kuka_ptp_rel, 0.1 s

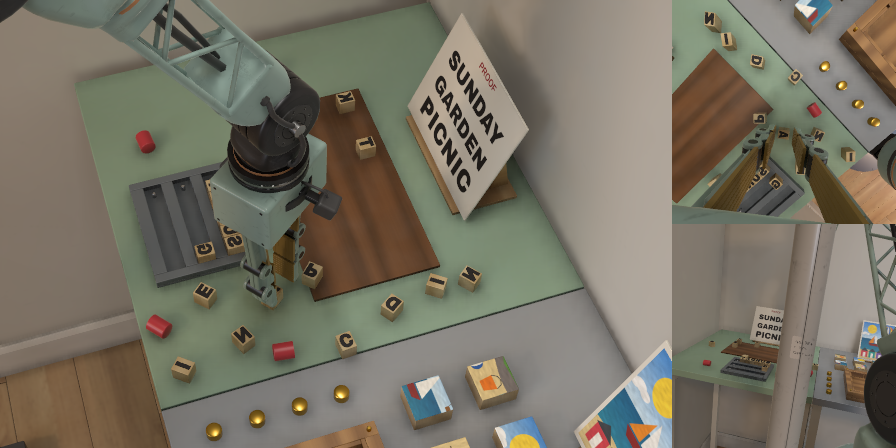R joints -24 29 122 1 29 76, 596 261 66, 0 1 -100, -80 -60 -1, 34. Torso joints 16. Camera 397 -495 1274, 20 55 -81, 94 -33 1

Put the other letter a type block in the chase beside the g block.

PTP_REL {A1 0.01, A2 0.34, A3 0.11, A4 0.01, A5 -0.44, A6 -0.03}
